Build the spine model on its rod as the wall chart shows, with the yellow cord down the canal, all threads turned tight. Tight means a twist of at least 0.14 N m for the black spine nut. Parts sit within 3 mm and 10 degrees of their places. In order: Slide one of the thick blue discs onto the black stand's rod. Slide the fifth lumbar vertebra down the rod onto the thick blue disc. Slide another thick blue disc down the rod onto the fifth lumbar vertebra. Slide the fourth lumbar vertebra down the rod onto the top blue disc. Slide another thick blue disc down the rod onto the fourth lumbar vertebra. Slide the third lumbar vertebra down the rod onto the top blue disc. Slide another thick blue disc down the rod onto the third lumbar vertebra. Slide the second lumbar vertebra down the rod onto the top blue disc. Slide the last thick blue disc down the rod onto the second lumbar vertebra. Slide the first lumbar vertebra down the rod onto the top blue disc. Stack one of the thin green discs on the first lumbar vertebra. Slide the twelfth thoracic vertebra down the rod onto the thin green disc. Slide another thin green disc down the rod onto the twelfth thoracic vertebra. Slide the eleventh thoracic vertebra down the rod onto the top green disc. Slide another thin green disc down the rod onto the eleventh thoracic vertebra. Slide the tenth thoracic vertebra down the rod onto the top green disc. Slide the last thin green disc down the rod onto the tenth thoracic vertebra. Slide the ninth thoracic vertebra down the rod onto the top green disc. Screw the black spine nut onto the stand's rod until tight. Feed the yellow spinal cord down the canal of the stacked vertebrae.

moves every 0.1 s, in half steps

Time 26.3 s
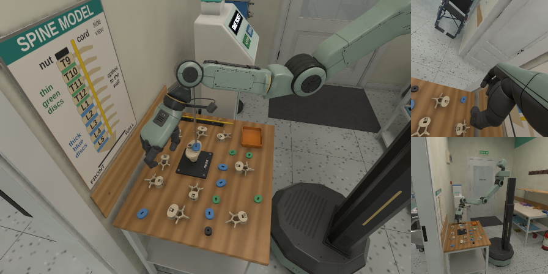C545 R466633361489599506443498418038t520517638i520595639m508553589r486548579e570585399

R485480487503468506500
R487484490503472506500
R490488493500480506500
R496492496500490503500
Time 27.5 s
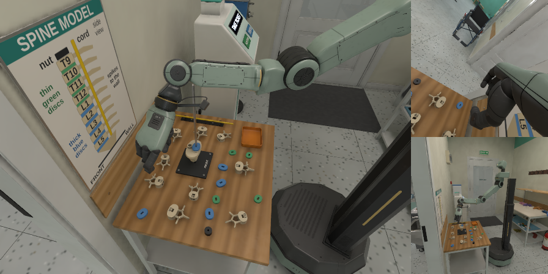C545 R462634358483598505462498407038t520517638i520595639m508553589r486548579e564581399

R500544500e500538500
R500548500e500538500
R500542500e499538501
R501536501e500540500
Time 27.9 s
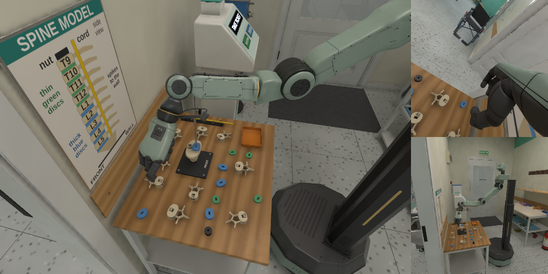C545 R462644358483598505462498407038t520517638i520595639m508553589r486548579e564589399

R501536501e500538500
R500536500e500536500
R500538500e499538501
R500538500e500540500
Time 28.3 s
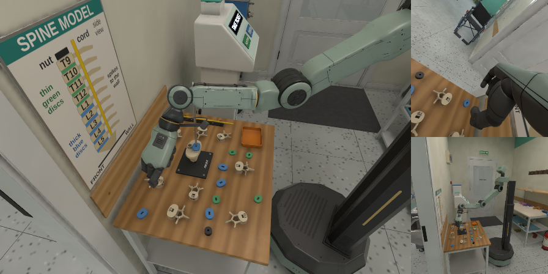C545 R462653359483598505462498407038t520517638i520595639m508553589r486548579e564598399

R500540500e500540500
R500538500e500540500
R501538499e500540500
R500538500e500540500
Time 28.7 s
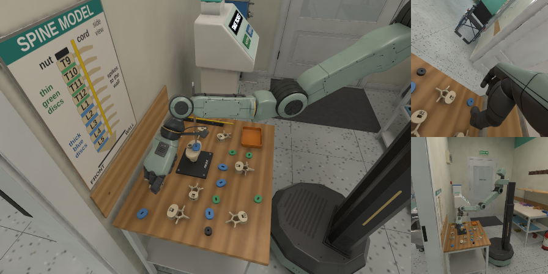C545 R462662358483598505462498407038t520517638i520595639m508553589r486548579e564607399

R501540501e499540501
R501538501e499538501
R500536500e500536500
R500534500e499536501
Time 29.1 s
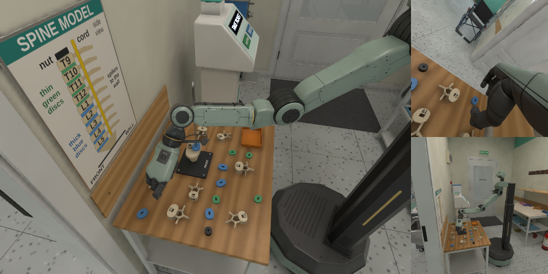C545 R462670359483598505462498407038t520517638i520595639m508553589r486548579e564615399

R500536500e500538500
R500538500e500538500
R500538500e500538500
R500538500e500538500
